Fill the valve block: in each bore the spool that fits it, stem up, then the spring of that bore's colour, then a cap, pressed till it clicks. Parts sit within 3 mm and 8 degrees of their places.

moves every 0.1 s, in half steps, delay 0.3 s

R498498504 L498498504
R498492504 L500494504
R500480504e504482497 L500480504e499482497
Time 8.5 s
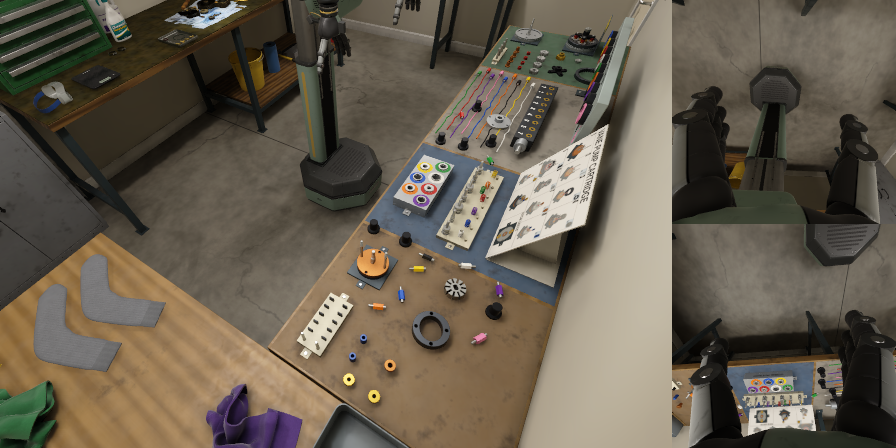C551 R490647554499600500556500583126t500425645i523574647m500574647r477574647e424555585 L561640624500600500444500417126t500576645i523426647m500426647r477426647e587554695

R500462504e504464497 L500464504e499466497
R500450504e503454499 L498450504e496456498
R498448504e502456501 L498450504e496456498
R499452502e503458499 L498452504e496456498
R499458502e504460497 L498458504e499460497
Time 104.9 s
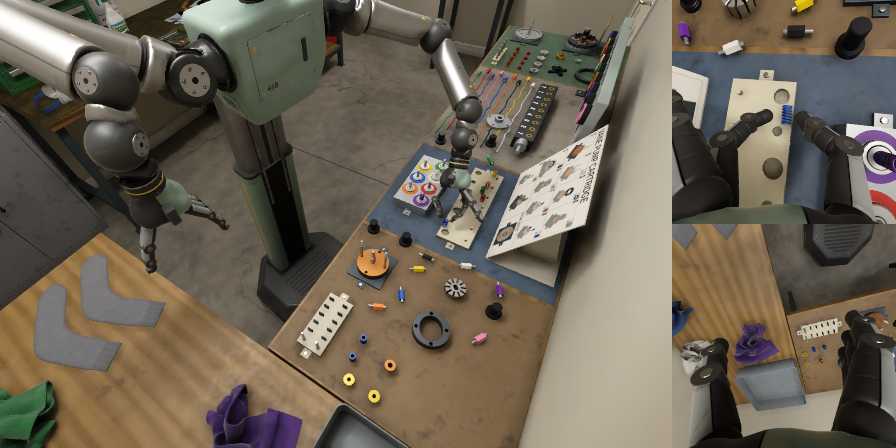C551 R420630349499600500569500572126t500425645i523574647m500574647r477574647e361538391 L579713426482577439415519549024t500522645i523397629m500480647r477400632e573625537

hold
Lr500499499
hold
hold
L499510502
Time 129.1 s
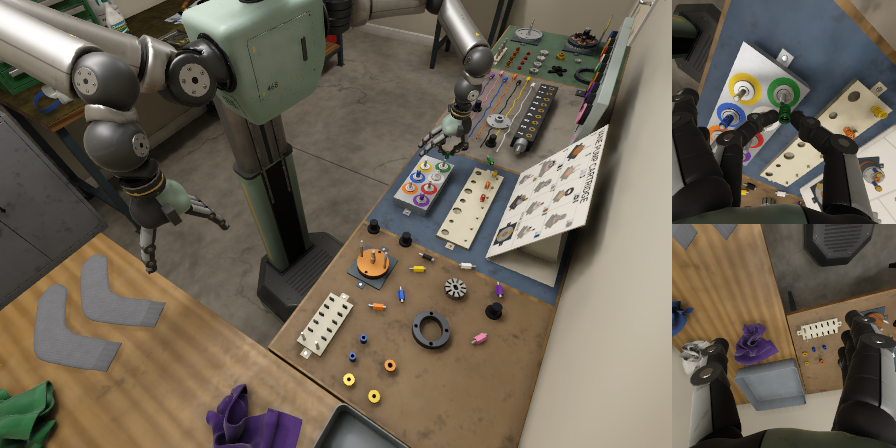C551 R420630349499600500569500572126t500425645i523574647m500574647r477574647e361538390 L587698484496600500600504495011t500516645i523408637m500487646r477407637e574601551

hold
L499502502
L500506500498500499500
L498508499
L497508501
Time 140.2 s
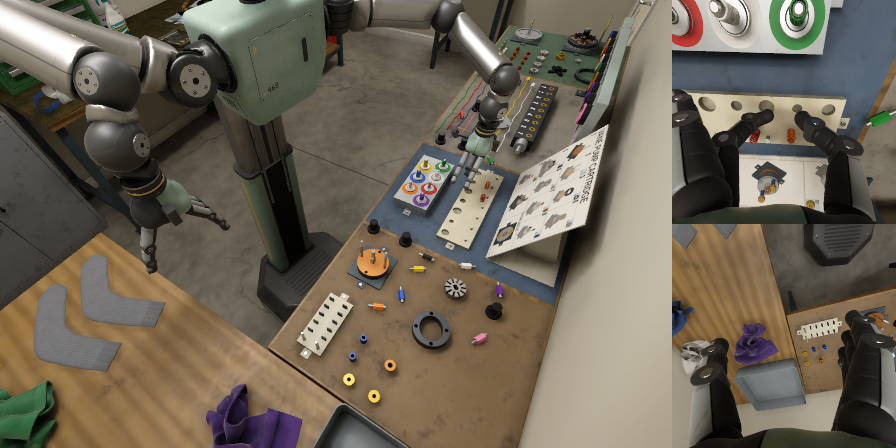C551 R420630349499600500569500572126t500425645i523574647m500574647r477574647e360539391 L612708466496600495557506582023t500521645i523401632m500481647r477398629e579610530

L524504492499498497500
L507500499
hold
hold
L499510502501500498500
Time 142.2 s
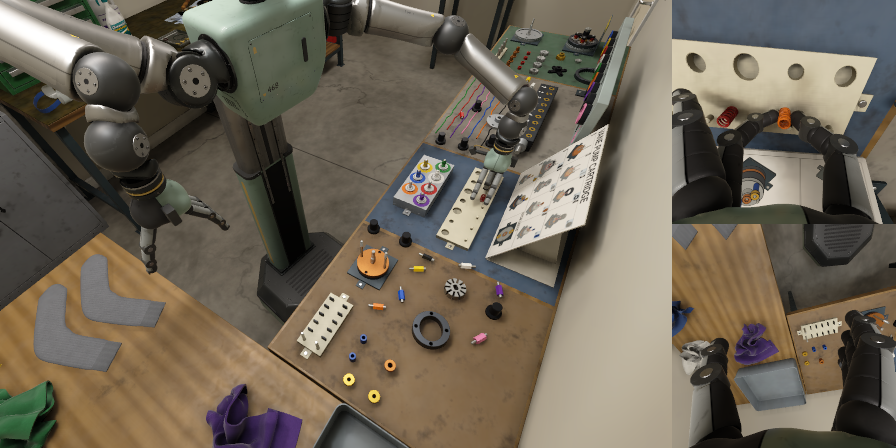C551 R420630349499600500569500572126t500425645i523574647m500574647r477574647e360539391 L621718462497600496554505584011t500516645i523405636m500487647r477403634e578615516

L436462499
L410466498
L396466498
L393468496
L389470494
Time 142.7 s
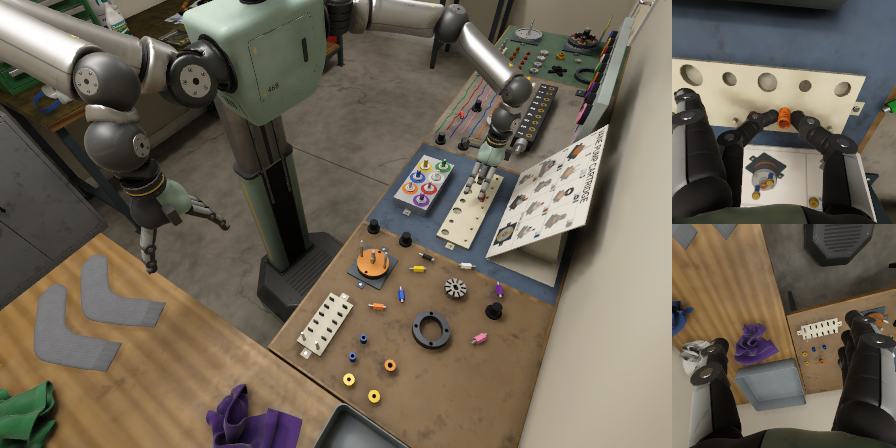C551 R420630349499600500569500572126t500425645i523574647m500574647r477574647e360539391 L605708461498600496554505584011t500516645i523406636m500487647r477406636e579610526

L389470494e501482512
L392468493e505466498
L391468495e506466492
L391470495e507466481
L402478496e506476474
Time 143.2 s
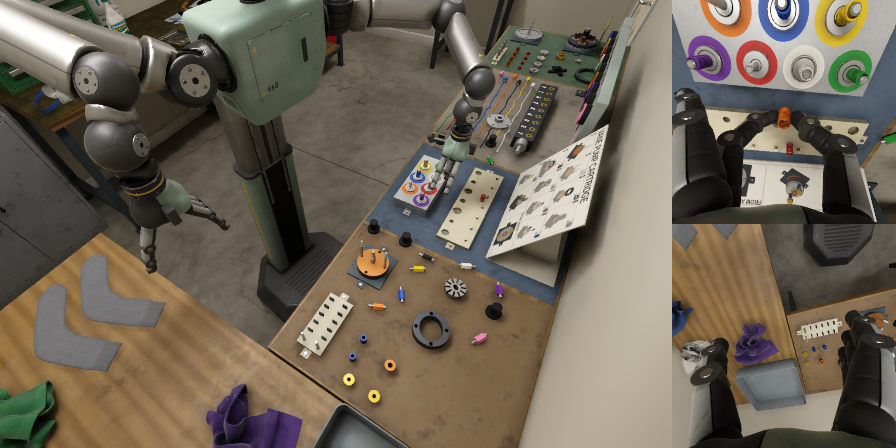C551 R420630349499600500569500572126t500425645i523574647m500574647r477574647e361538391 L579700460498600496554504584011t500516645i523406636m500487647r477406636e579606532

L416490499e505484471
L440510499e503494470
L469522500
L487516500
L496506503
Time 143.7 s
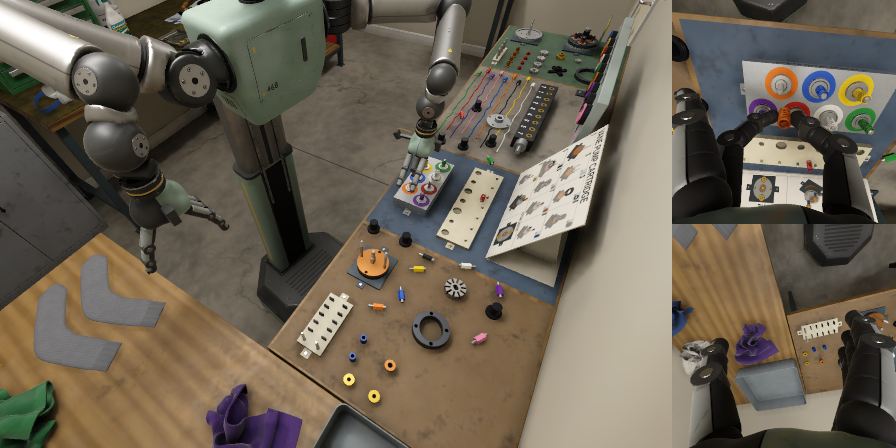C551 R420630349499600500569500572126t500425645i523574647m500574647r477574647e361539390 L554698459498600496554504584011t500516645i523406636m500487647r477406636e580600526

hold
hold
L498508504498500499500
L497518505
L499518506
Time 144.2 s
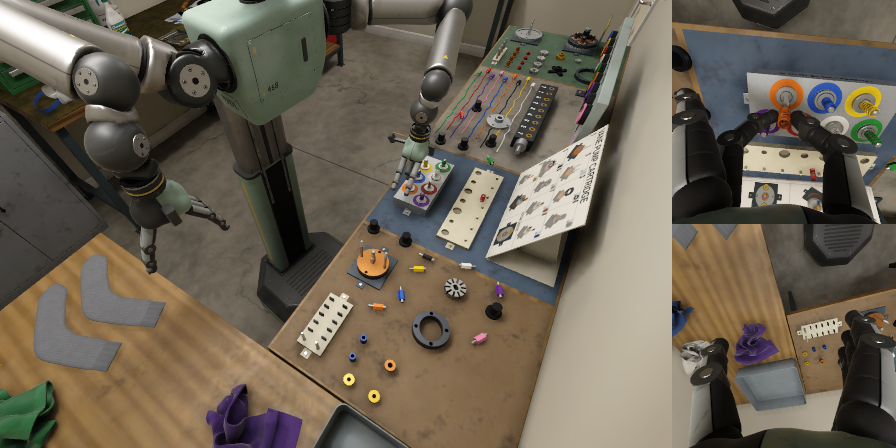C551 R420630349499600500569500572126t500425645i523574647m500574647r477574647e361539391 L553699459498600496554505584011t500516645i523406636m500487647r477406636e580602525

L501512503
L499510502
L499514502
L499518502
L499520502
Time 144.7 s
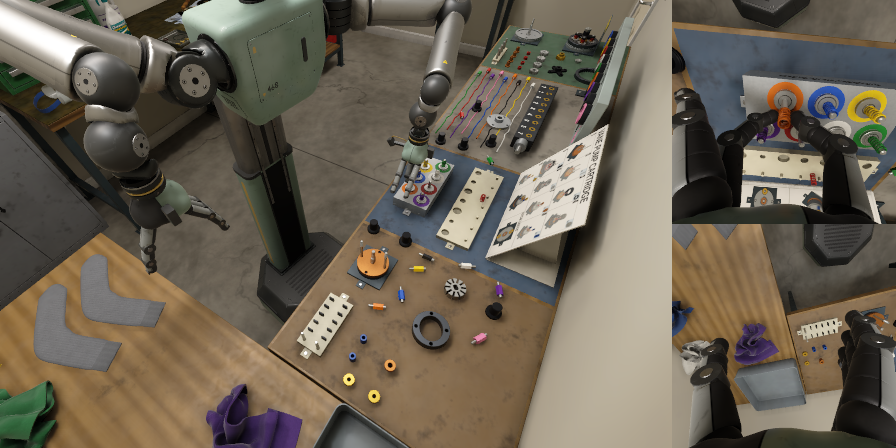C551 R420630349499600500569500572126t500425645i523574647m500574647r477574647e361539391 L553703459498600496554505584011t500516645i523406636m500487647r477406636e580604526

L499520502
L499518502t500498499i500498498m500503499r500501501
L499514502t500499500i500499499m500501500r500501500
L499508502t500501500i500499500m500499500r500500499
Lr500499499
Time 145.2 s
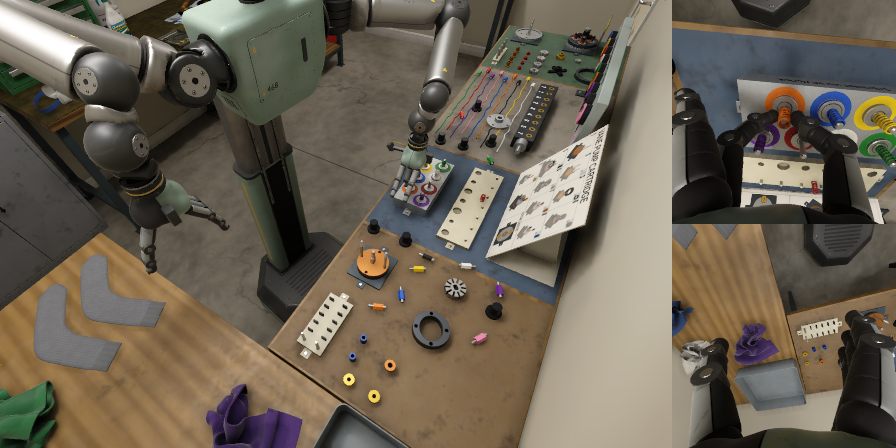C551 R420630349499600500569500572126t500425645i523574647m500574647r477574647e361539391 L553709459498600496554505584011t500516645i523407637m500487647r477406636e580607525

L499500502t500501500m500499500
Lt500502500i500499499m500499500r500499500
Lt500502500m500498500
Lt500501500m500499500
Lt500504500i500496497m500496500r500497497
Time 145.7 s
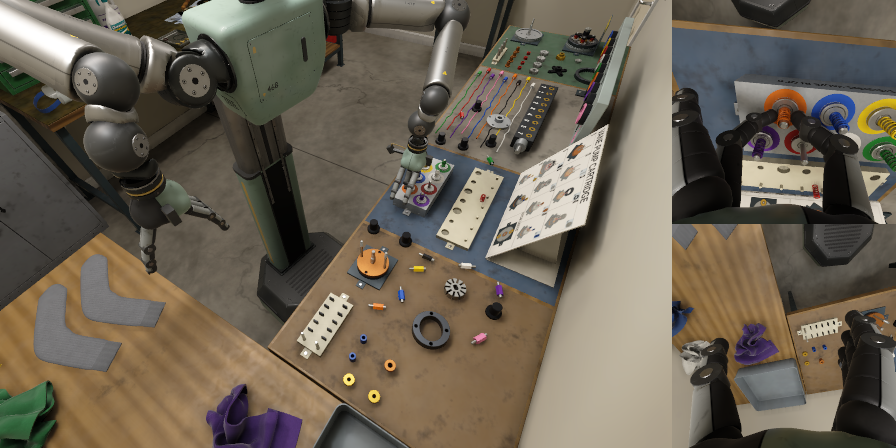C551 R420630349499600500569500572126t500425645i523574647m500574647r477574647e361539391 L553710459498600496554505584016t500518645i523406636m500484647r477405636e580607525

L499494502i500493495r500494496
L501478503500506500500i500493494r500493495
L506464501500514500500i500495496
L523460498500522500500i500497497r500497498
L541466494500530500500
L554480491500534500500i500497497e503476499
L561494490500534500500i500496496
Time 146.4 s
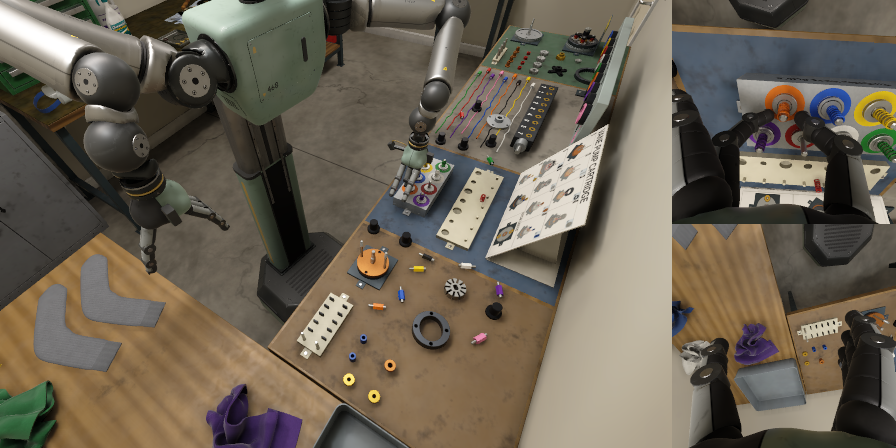C551 R420630349499600500569500572126t500425645i523574647m500574647r477574647e361539391 L556704459498600496562505578023t500521645i523400632m500481647r477399631e580604526

L563504489500534500500i500496496
L563510491500536500500
L563512489500536500500
L563512489500536500500
L563510491500536500500
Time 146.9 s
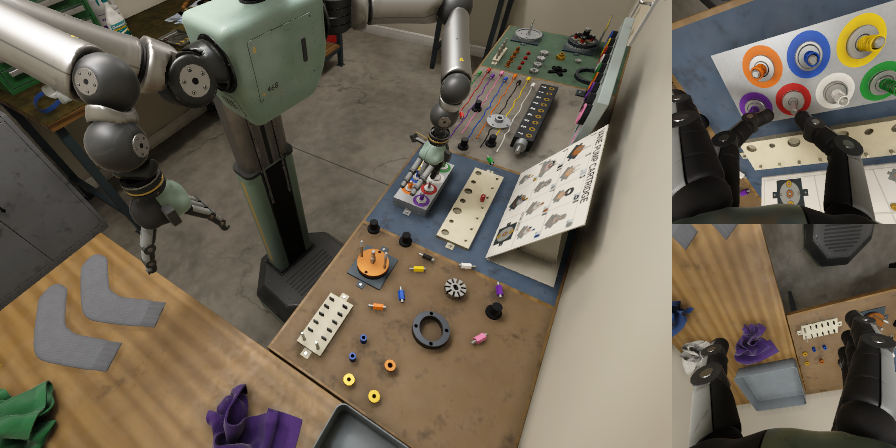C551 R420630349499600500569500572126t500425645i523574647m500574647r477574647e361539391 L572703456496600497584505554023t500522645i523400632m500481647r477398629e580601525

L563510491500536500500
L563512489500536500500
L563512489498536499500e502498461
L561510490499534497500e500496460
L561510490501534498500e496502454
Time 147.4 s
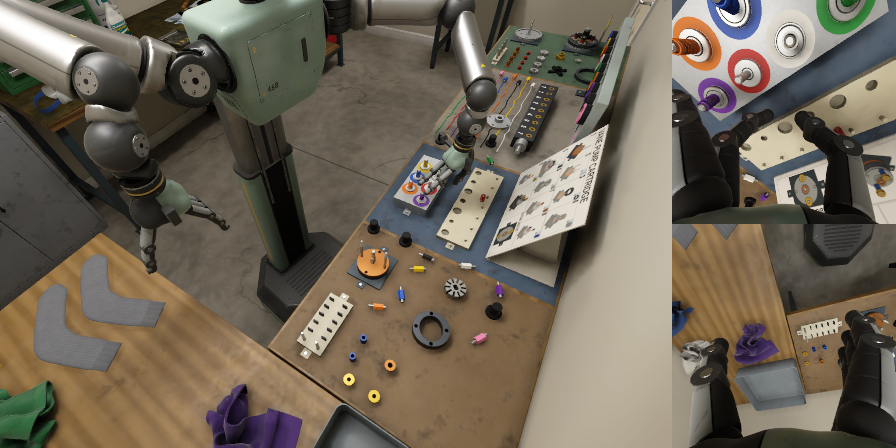C551 R420630349499600500569500572126t500425645i523574647m500574647r477574647e360539391 L588706453495600499596506526023t500522645i523400632m500481647r477398629e581601518

L562510488500536500500e493500447
L563512491500536500500
L555510492500532500500
L544510493498526499500
L526504497499516497500
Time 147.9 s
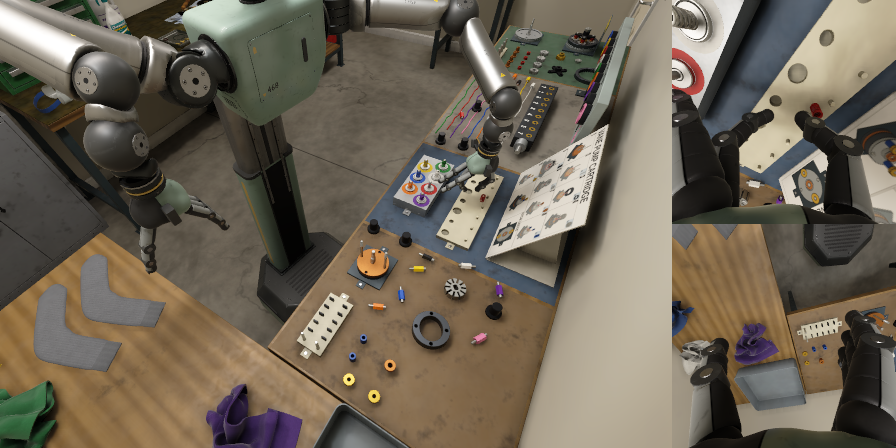C551 R420630349499600500569500572126t500425645i523574647m500574647r477574647e360538390 L605709449494600500600506493023t500522645i523400632m500481647r477398629e579600505

hold
hold
hold
hold
hold
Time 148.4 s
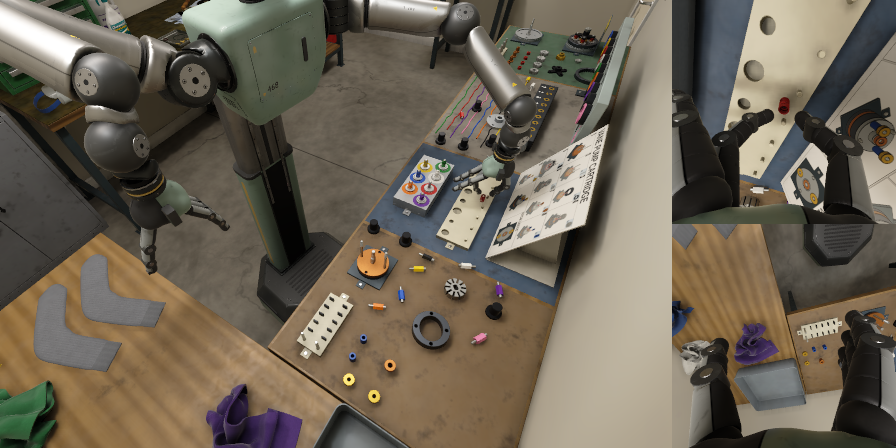C551 R420630349499600500569500572126t500425645i523574647m500574647r477574647e360538391 L613711447495600501597505477023t500522645i523400632m500481647r477398629e578602500

L499512502
L497524501t500499499i500497497m500502499
L497528501t500498500i500496496
L500526500t500497500i500497497m500503500
L497518501t500495500m500505500
